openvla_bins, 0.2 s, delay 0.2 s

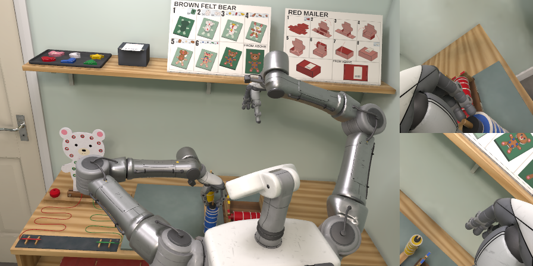R 185 -74 1216, -7 89 45, -18 -46 87, 104, tips 9 -10 133, 25 112 135, 6 113 135, -11 113 131. L 51 281 1346, -6 88 48, -98 3 -18, 27, tips 15 -29 134, 26 -71 135, 7 -73 135, -11 -46 61. Base. Camera 1058, 7 -89 -46

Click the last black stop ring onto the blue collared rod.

128 128 128 128 128 128 255 128 128 128 128 128 128 128 128 128 128 128 128 127 128 128 127 127 129 42 129 126 128 128 129 128 128 131 128 128 128 128 128 128 128
